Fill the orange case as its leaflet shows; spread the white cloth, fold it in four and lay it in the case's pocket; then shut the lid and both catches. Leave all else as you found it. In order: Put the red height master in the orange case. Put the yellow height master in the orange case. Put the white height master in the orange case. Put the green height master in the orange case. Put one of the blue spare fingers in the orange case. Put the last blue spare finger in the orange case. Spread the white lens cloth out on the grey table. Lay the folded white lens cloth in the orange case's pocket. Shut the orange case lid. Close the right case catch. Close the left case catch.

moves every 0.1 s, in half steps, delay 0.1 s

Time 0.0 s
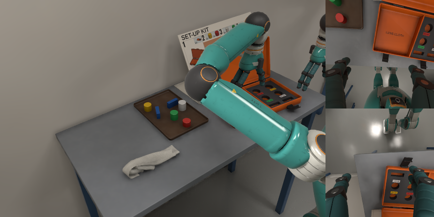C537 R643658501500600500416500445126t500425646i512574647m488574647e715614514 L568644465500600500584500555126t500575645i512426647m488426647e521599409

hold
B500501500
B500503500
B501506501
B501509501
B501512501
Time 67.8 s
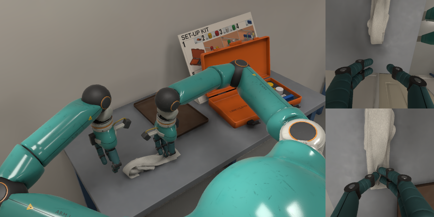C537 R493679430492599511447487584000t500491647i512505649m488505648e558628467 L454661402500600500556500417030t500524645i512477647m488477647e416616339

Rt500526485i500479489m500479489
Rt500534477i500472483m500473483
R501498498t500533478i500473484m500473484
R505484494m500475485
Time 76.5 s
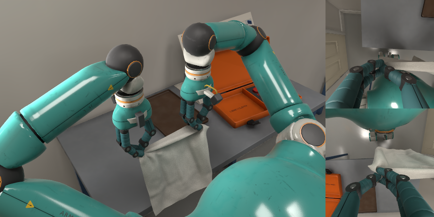C537 R516625402500600500417500444000t500495646i512501647m488503647e561594456 L479625378500600501583500556000t500507645i512501645m488502645e427589329

hold
hold
hold
hold
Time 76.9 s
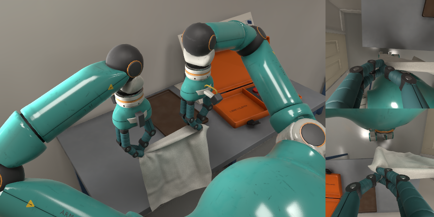C537 R516625402500600500417499444000t500495646i512501647m488503647e561594456 L479625378500600500583500556000t500507645i512501645m488502645e427589329

hold
hold
hold
hold
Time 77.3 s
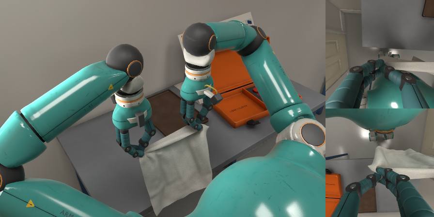C537 R516625402500600500417499444000t500495646i512501647m488503647e561594456 L479625378500600500583500556000t500507645i512501645m488502645e427589329

hold
hold
hold
hold
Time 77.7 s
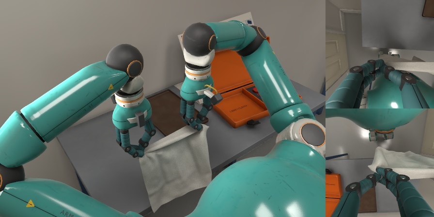C537 R516625402500600500417499444000t500495646i512501647m488503647e561594456 L479625378500600500583500556000t500507645i512501645m488502645e427589329

hold
hold
hold
hold
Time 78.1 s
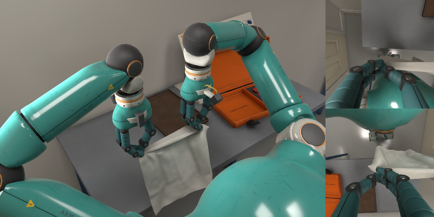C537 R516625402500600500417499444000t500495646i512501647m488503647e561594456 L479625378500600500583500556000t500507645i512501645m488502645e427589329

hold
hold
hold
hold
hold
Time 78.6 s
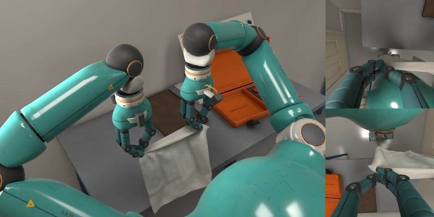C537 R516625402500600500417499444000t500495646i512501647m488503647e561594456 L479625378500600500583500556000t500507645i512501645m488502645e427589329

hold
hold
hold
hold
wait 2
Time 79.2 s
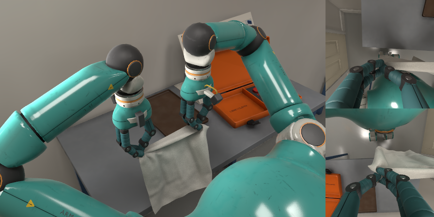C537 R516625402500600500417499444000t500495646i512501647m488503647e561594456 L479625378500600500583500556000t500507645i512501645m488502645e427589329

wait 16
R503536502 L499536502
R501572506 L496572505
R490580520 L485580519
R478570536 L472570536
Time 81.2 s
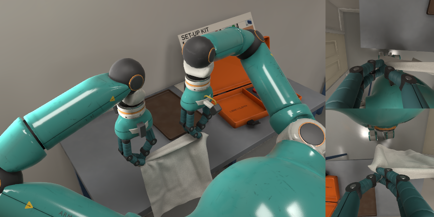C537 R516635403500600500417500444000t500495646i512501647m488503647e561597458 L479634378500600500583500556000t500507645i512501645m488502645e425592329

R463552558e514530518 L458552558e490524520
R451538573e520514513 L448538574
R449538579e512524514 L445540579
R450548578e502538517 L446550577
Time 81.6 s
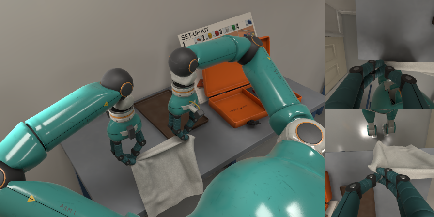C537 R507645416500600500417500444000t500495646i512501647m488503647e562604462 L470645392500600499583500556000t500507645i512501645m488502645e423597334

R450556575e498542516 L448558574
R452560572 L450560572
R456564567 L450564568502500501500
R459564564 L453564565
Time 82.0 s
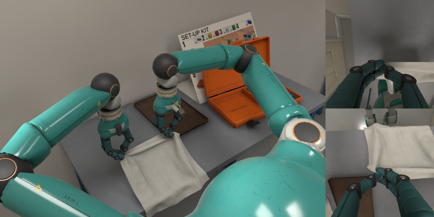C537 R496658432500600499417500444000t500495646i512501647m488503647e561613465 L459657408501600499583500556000t500506644i512506643m488501645e422604342

R460564562 L457566560i500511493
R462564559 L459566557
R467560553 L461562551
R469556547e490524500 L465558546
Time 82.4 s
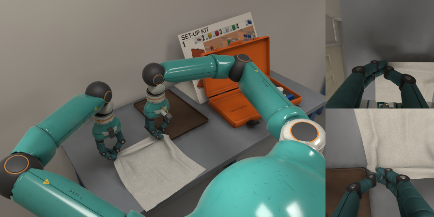C537 R488672445501600500417500444000t500495646i512501647m488503647e558622467 L451671420501600500583499556000t500506644i512509641m488501645e421612350

R474552543 L468554541
R478544539i500477485 L472548534t500475484
R489528524t500519487i500487491m500485491 L481530521t500484490i500501498m500509494
R499512512t500498496i500506497m500504497 L487514507t500503498i500483503m500491499
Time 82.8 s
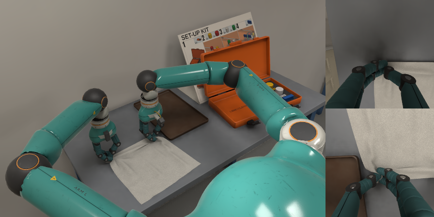C537 R482681454500600500417500444000t500495646i512501647m488503647e555627466 L445682429501600500583499556000t500506644i512509641m488501645e422619357

R505506506t500483500i500520500m500518500 L488504499t500517501i500472505m500478501
R507504510500502500500t500480501i500521500m500519500 L487502497t500520502i500475505m500476502
R507504510t500483502i500520501m500518501 L488502499t500519503i500478505m500481502
R505504509t500493500i500515500m500514500 L488502499t500507501i500489502m500492501
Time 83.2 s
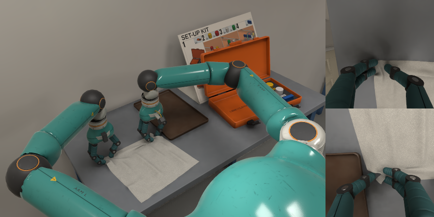C537 R483682455500600500417500444022t500479645i512518646m488518646e556628467 L443682429500600500583500556021t500521645i512485645m488481646e422620357

R505504509t500498500i500511500m500510500 L488502499t500501501i500494501m500498501
R505504509i500507501 L488502499t500498500m500501500
R505502509t500499501i500503501m500503501 L490502497
R505504509i500500501m500500501 L490502497t500498500
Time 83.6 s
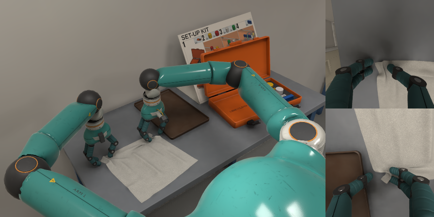C537 R485682457500600500417500444037t500476645i512530646m488530646e558628468 L440682428500600500583500556030t500525646i512478647m488477646e422620355

R504504505i500498501m500496501
Ri500496501m500494500 Lt500499500
Ri500495501m500493500
Ri500494501m500493500
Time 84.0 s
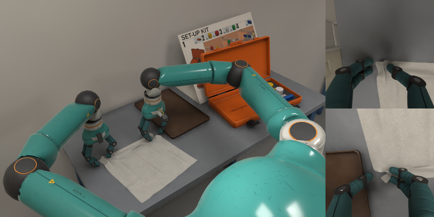C537 R485682458500600500417499444035t500476646i512529647m488528647e559628468 L440682428500600500583499556030t500524646i512478647m488477646e421620355

Ri500494500m500494500
Rm500498500 Lt500499499
R502500501t500497500i500498500m500504500 L500498500t500502499i500496500m500497500
R505474496 L504470495t500503499i500495500e504478495
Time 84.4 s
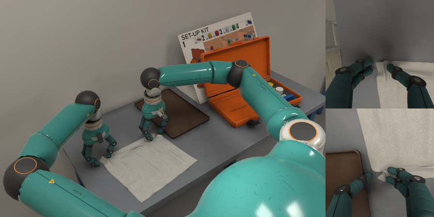C537 R485682458500600500417499444030t500476646i512525647m488522647e559628468 L440682428500600500583500556030t500524645i512477647m488477646e421620355

R509448489500504500500t500496500 L510444490500496500500i500496500
R509452482500524500500t500499500i500501500 L514452485500476500500t500501500i500499500
R510476480500546500500e507480498 L514476485500454500500
R511492479500556500500e510484500 L513490483500444500500t500500501
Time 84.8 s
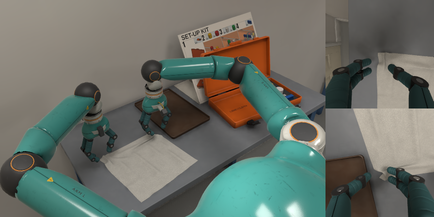C537 R487673455500600500410500455036t500472646i512525647m488526647e559625467 L442674425500600500575500566036t500527645i512473647m488474646e422615353

R513492477500558500500e506486499 L516492479500442500500
R514492475498560499500e506488499 L518492476500442500500
R515492474498560499500 L520492477500442500500
R516492472500558500500 L521492476500440500500
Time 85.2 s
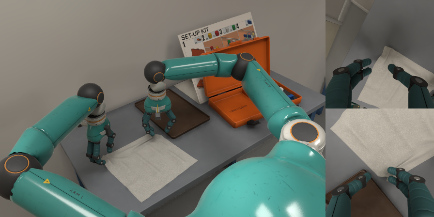C537 R489672450500600500400500499036t500473646i512525647m488526647e561621467 L445672421500600500540500592036t500527646i512473647m488474646e421612350

R516492472500558500500 L521492476498440499500
R516492472498558499500 L521492476498442499500e501482486
R515492471498558499500 L521492476500442500500e501480483
R515492471500558500500 L519492475500442500500e501482483
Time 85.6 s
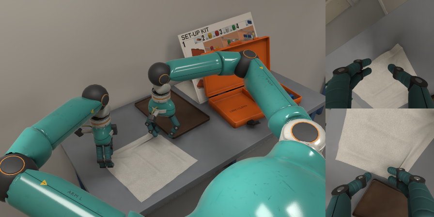C537 R493670444500600500409500542036t500473646i512525647m488526647e563619467 L450670415500600500495500600036t500527646i512473647m488474646e421609347

R516494472500558500500 L519492475500442500500
R516494472498560499500 L521492476500442500500
R515494474498556499500 L520492477501446498500
R509496485500534500500 L511496486500466497500
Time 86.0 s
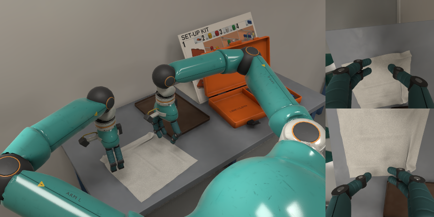C537 R496668437500600500437500577036t500473646i512525647m488526647e564616467 L455668410499600500453500588036t500527646i512473647m488474646e421605343

L504500495498488499500
R500500500
hold
R500504503500498500500 L502504501500498500500
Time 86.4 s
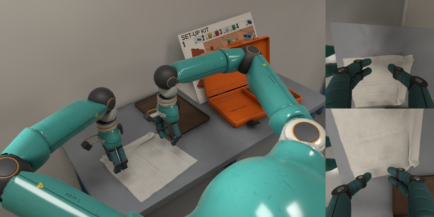C537 R497668436500600500445500583036t500473646i512525647m488526647e565615467 L455668408500600500444500583036t500527646i512473647m488474646e421605342

R499524517500490500500 L509526504500490500500
R497546533500482500500 L517548508500482500500
R497552533500482500500e511522509 L517554508500482500500
R497546523500488500500 L512548504500488500500
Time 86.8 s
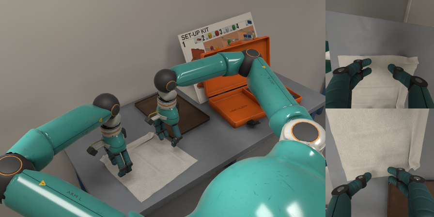C537 R497675441500600500437500578036t500473646i512525647m488526647e566618468 L458675410500600500437500577036t500527646i512473647m488474646e421606344

R499538512500494500500 L506538502
R500532503 L502530501
R500518500 L500516500
Ri500501500 L500506500
